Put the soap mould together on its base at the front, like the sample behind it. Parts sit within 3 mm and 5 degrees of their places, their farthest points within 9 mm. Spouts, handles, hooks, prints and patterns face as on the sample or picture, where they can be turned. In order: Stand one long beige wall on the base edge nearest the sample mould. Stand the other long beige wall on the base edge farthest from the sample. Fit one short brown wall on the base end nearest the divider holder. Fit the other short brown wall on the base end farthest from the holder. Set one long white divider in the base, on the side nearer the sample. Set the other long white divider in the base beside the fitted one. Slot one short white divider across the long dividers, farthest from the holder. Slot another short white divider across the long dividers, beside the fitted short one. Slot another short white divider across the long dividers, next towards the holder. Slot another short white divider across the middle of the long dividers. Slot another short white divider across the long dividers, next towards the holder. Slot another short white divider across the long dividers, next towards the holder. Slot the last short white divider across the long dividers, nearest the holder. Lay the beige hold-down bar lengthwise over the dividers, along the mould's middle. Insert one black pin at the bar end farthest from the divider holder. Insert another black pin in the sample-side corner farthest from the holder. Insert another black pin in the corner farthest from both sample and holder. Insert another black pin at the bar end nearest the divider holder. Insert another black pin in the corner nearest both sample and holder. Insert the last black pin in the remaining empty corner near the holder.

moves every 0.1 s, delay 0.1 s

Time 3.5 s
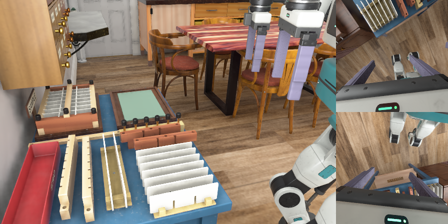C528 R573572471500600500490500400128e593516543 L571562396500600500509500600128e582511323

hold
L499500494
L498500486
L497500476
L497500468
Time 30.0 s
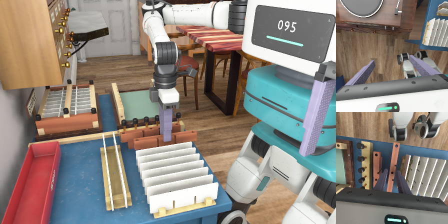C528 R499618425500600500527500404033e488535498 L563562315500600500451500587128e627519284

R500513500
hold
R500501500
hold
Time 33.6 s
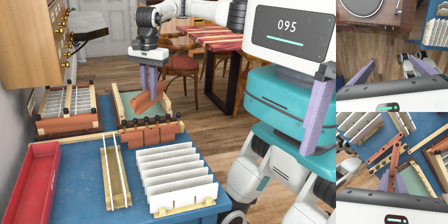C528 R484599460500600500415500552020e514531528 L563562315500600500451500587128e627519284

R492501519500537500500
R493502518500536501500
R494506516500531501500
R495511512500524500500
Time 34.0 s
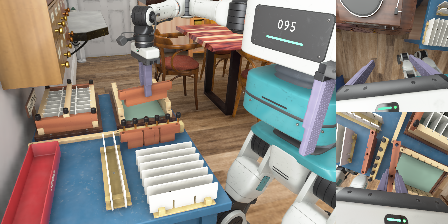C528 R481600468500600500454500589020e519531532 L563562315500600500451500587128e627519284

R497512507500514500500
R499511503501506500500
R500507501
R500502500500500500500
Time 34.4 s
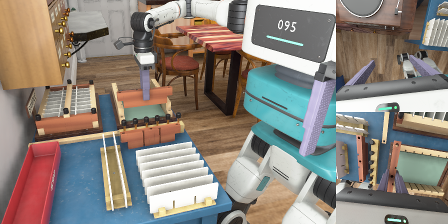C528 R480605471500600501472500596020e521531533 L563562315500600500451500587128e627519284

hold
R500499500
hold
R500501500
R501504500
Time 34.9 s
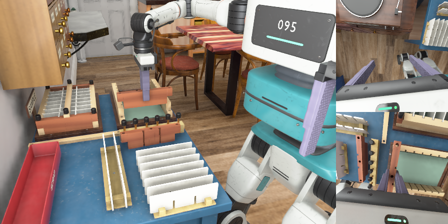C528 R479605471500600500471500596020e521531533 L563562315500600500451500587128e627519284

R501506500
R501507500
R500509500
R500512500
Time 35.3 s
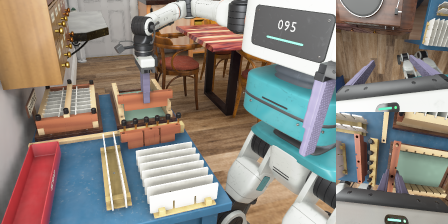C528 R480608471500600500471500596020e521531533 L563562315500600500451500587128e627519284

R500517500
R500520500
R500520500
R500519500
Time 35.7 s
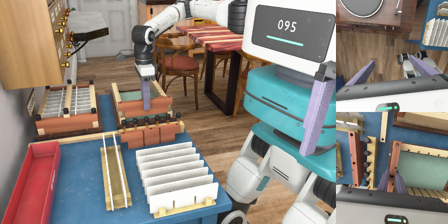C528 R480616471500600500471500596020e520532532 L563562315500600500451500587128e627519284

R500515500
R500510500
R500504500
hold
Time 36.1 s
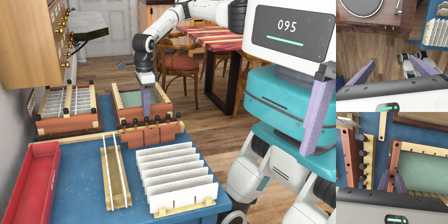C528 R480621471500600500471500596020e518532531 L563562315500600500451500587128e627519284

hold
hold
hold
R500500500500500500513
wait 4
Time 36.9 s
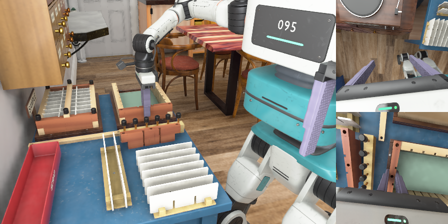C528 R480621471500600500471500596024e519532531 L563562315500600500451500587128e627519284

hold
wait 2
R500492500
R500481499
R500469498
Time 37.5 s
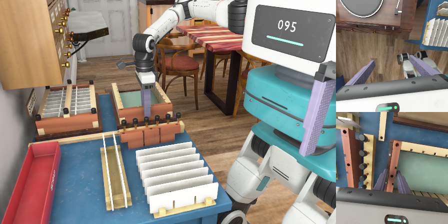C528 R480620471500600500471500596033e519532532 L563562315500600500451500587128e627519284

R501462493
R504469478
R506481463500499499500
R507491455500498499500
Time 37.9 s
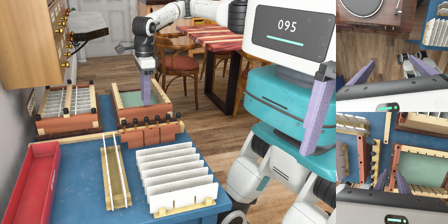C528 R481606466499600500471500596033e518531531 L563562315500600500451500587128e627519284

R508498453
R508504454500499500500
R507507457e468502469
R506512467499499500500e477502475
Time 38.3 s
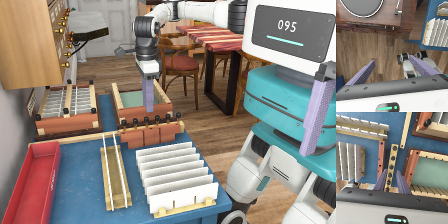C528 R484605447500600500469500595033e503533519 L563562315500600500451500587128e627519284

R504516478e485503481
R502515489
R501510496
R500506499
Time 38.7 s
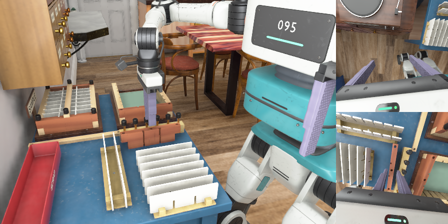C528 R486610436500600500468500595033e496534510 L563562315500600500451500587128e627519284

hold
hold
hold
R500508501500499500500
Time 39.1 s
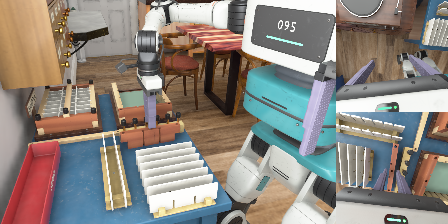C528 R486612436500600500468500595033e496534510 L563562315500600500451500587128e627519284

R501517501
R501524501
R500525500
R500519499500500500500
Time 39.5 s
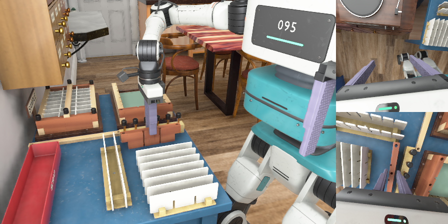C528 R487620436500600500468500595033e495536510 L563562315500600500451500587128e627519284

R500512500
R500506500
hold
hold
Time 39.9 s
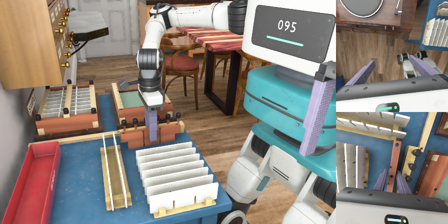C528 R487625436500600500468500595033e495539509 L563562315500600500451500587128e627519284

R500499500500500500476
hold
hold
hold
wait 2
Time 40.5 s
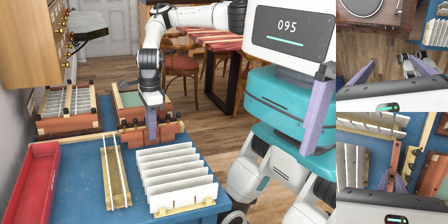C528 R487624436500600500468500595020e495538509 L563562315500600500451500587128e627519284

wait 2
R500493500
R500483500
R499468500
R499457502
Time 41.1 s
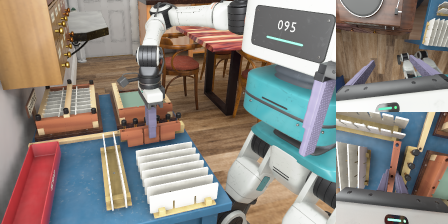C528 R487621436500600500468500595020e495537509 L563562315500600500451500587128e627519284

R498454509
R496460520
R492474535
R489488547500501500500
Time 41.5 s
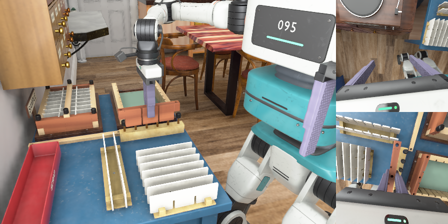C528 R485603441500600500468500595020e499532515 L563562315500600500451500587128e627519284

R487496552
R487500553
R487500552
R488500552501501500500
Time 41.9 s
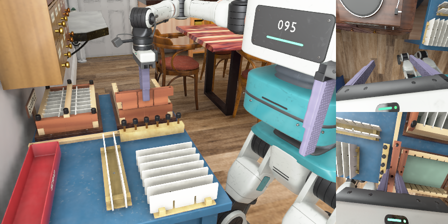C528 R480600462500600499468501595020e515531529 L563562315500600500451500587128e627519284

R488500553
R487500553e527501513
R487500552e524502510
R488500552501501500500e521501508
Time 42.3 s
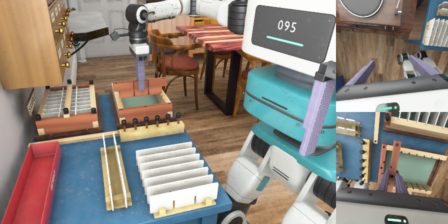C528 R474600485500600499469501595020e528530536 L563562315500600500451500587128e627520284

R488499553e517500506
R487499553e513500505
R487500552501501501500e509500503
R487500552e505500502
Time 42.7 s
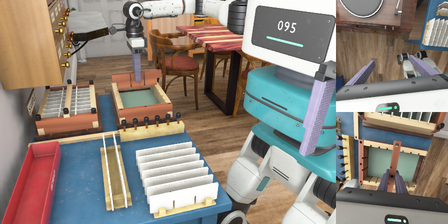C528 R468600508501600499470501595020e536531539 L563562315500600500451500587128e627520284

R488501552e501500501
R488502550e497500500
R489505542e494500499
R491508532e493500499
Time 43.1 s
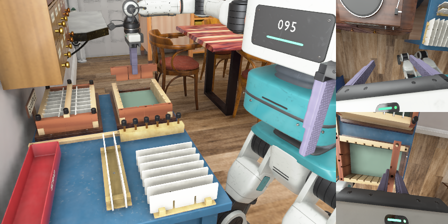C528 R462600530500600499471501596020e536531539 L563562315500600500451500587128e627519284

R495509520501501500500e495500499
R498509509e497500499
R499506502e499500500
Re500500500
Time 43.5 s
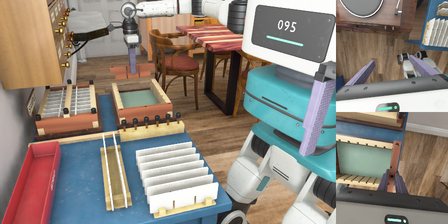C528 R459604540500600500472500596020e534531538 L563562315500600500451500587128e627519284

hold
R500499500
hold
R500502500
R501504500500499500500
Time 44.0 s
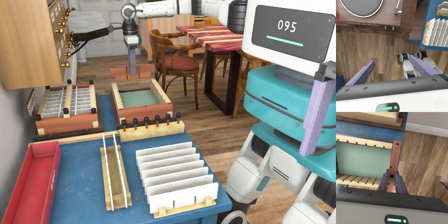C528 R459605540500600500472500596020e534531538 L563562315500600500451500587128e627519284

R501506500
R500507500
R500509500
R500512499
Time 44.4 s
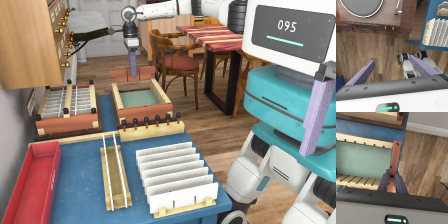C528 R459608540500600500471500596020e534531538 L563562315500600500451500587128e627519284

R500516499
R500519500
R500521500
R500520500
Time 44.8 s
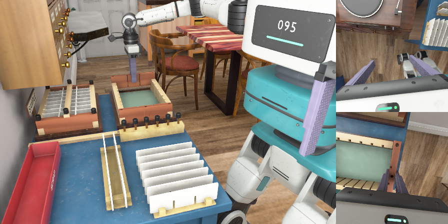C528 R459615540500600500471500596020e533531538 L563562315500600500451500587128e627519284

R500515500
R500509500
R500504500
hold
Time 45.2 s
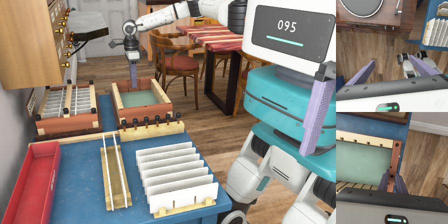C528 R459621540500600500471500596020e531531537 L563562315500600500451500587128e627519284

hold
hold
R500500500500500500513
hold
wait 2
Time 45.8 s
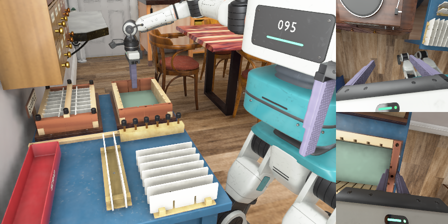C528 R459621540500600500471500596033e531531537 L563562315500600500451500587128e627519284

hold
hold
R500490500
R500478500
R500464498e509501504
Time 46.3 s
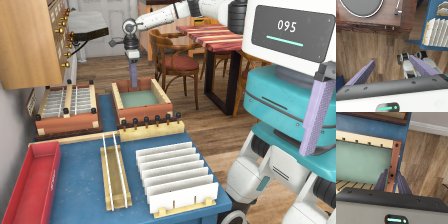C528 R459618540500600500471500596033e531531538 L563562315500600500451500587128e627519284

R500456493500498500485e508502501
R499464476500492500500e503501501
R498478459500487499500e497500499
R498490449500484499500e492500498
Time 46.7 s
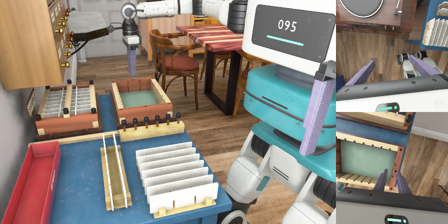C528 R459603533499600500464499593033e535531539 L563562315500600500451500587128e627519284

R498497446499484500500e489500496
R499500446499484500500e486500495
R499501446499483499500e482500493
R498501446500483499500
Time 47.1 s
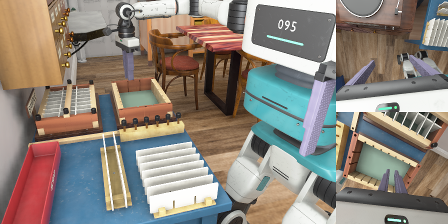C528 R459601510500600500442499581018e530531537 L563562315500600500451500587128e627519284

R498500446500483500500
R498500446499483500500
R498500446499483500500
R498500446499484500500
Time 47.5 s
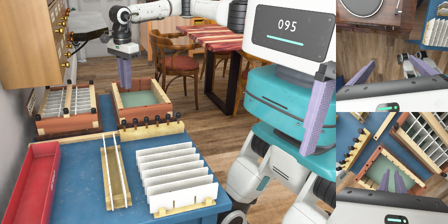C528 R459601486500600501423500564018e520531532 L563562315500600500451500587128e627519284

R498500447499484500500
R498500447499483500500
R498500446500483500500
R498500446500484500500
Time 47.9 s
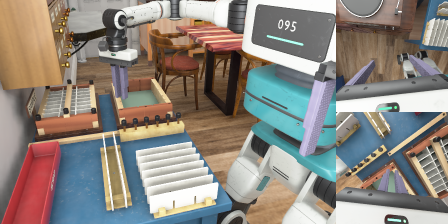C528 R459601463500600500409500542018e507531523 L563562315500600500451500587128e627519284

R498500446499484500500e470498468
R498500446499483500500
R498499446499483500500
R498500447500483500500
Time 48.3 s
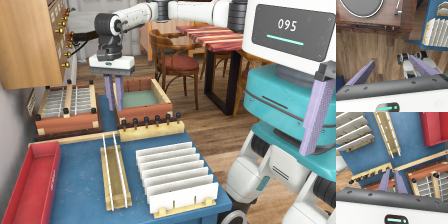C528 R458601439500600500402500518018e494531508 L563562315500600500451500587128e627519284

R498500447500483501500
R498500446499484501500
R499501446499484500500e484498454
R499505448500484500500
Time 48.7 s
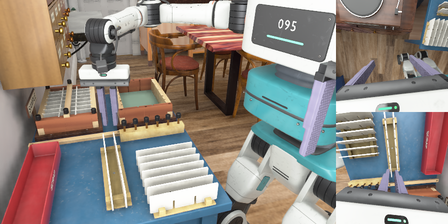C528 R458601415500600500400500493018e485532488 L563562315500600500451500587128e627519284

R498510452500485500500
R499518464499488500500
R499523476499492501500
R499520489
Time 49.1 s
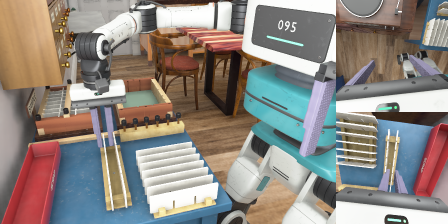C528 R458607397501600501404501473018e481533469 L563562315500600500451500587128e627519284

R499514496
R500507500
hold
hold
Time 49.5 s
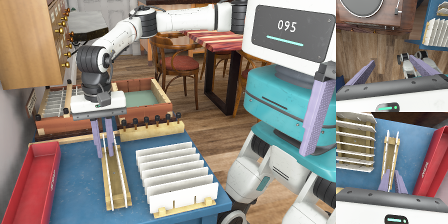C528 R458612395500600500404500472018e481536466 L563562315500600500451500587128e627519284

hold
R499508500
R499516500
R500522500
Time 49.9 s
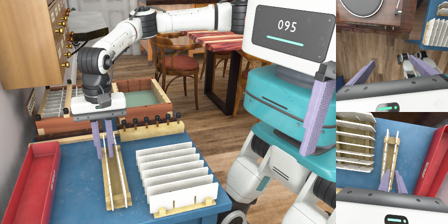C528 R458615395500600500404500472018e481537466 L563562315500600500451500587128e627519284

R501523500
R500519500
R500512500
R500505500500500500500
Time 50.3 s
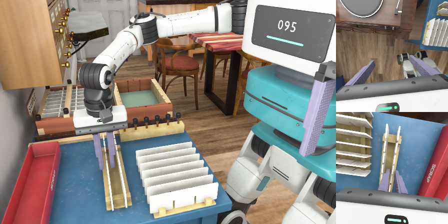C528 R458623395500600500404500472018e482541465 L563562315500600500451500587128e627519284

hold
R500500500
R500500500500500500482
hold
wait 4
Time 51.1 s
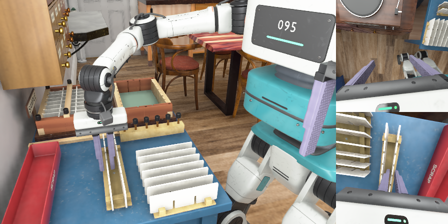C528 R458624395500600500404500472014e482542465 L563562315500600500451500587128e627519284

hold
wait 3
R500492500
R500482500
R500468499
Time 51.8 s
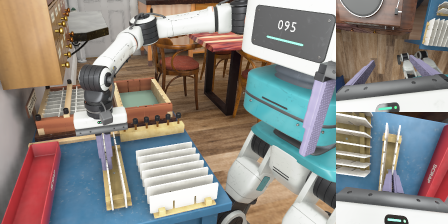C528 R458623395500600500404500472004e482541465 L563562315500600500451500587128e627519284

R500459502
R501457512
R502462525
R502476539
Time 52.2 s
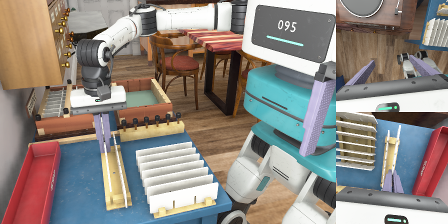C528 R458607397499600500404499472004e481534469 L563562315500600500451500587128e627519284

R503490549
R504498553
R504500554
R504500554e519497546
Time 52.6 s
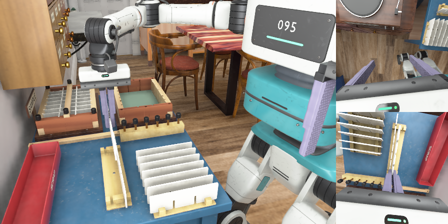C528 R459600417499600500404499472004e484532488 L563562315500600500451500587128e627519284

R503500554e522497543
R503500554e525499541
R504500554e528500539
R504500554
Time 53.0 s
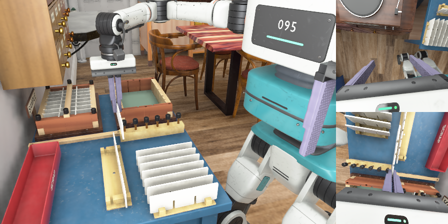C528 R460600441500600500404499472004e494531508 L563562315500600500451500587128e627519284

R503500554
R503500554
R503500553
R504500553
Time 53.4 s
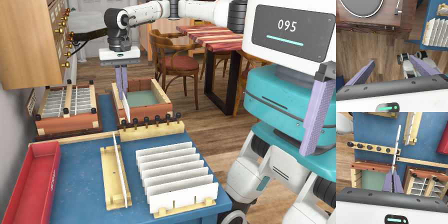C528 R461600464500600500404500472004e507531523 L563562315500600500451500587128e627519284

R504500554
R504501553
R503502551
R502505544e523501511
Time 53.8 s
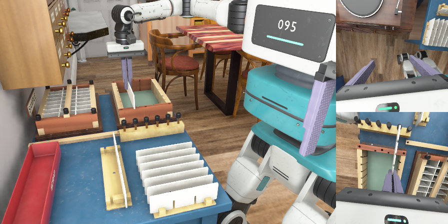C528 R462601488500600500404500472004e522531533 L563562315500600500451500587128e627519284

R502509534500500500500e517502508
R502510520e509501505
R501509509e503500502
R500506503e500500501
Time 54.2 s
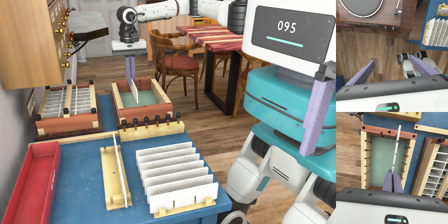C528 R463604503500600499404500471004e529531537 L563562315500600500451500587128e627520284

Re499500500
hold
hold
R500502500
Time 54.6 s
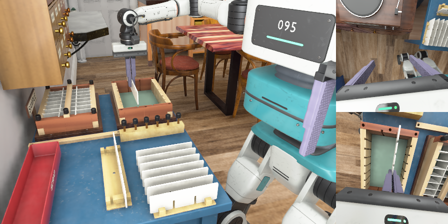C528 R463605503500600500404500472004e530531537 L563562315500600500451500587128e627519284

R500505500
R500507500
R499509500
R500514500
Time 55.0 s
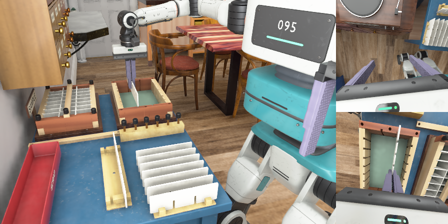C528 R462608503500600500404500472004e529531537 L563562315500600500451500587128e627519284

R500518500
R500521500
R500522500
R500518500
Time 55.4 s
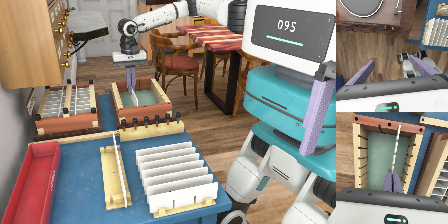C528 R462616503500600500404500471004e528531536 L563562315500600500451500587128e627519284

R500513500
R500506500
hold
hold
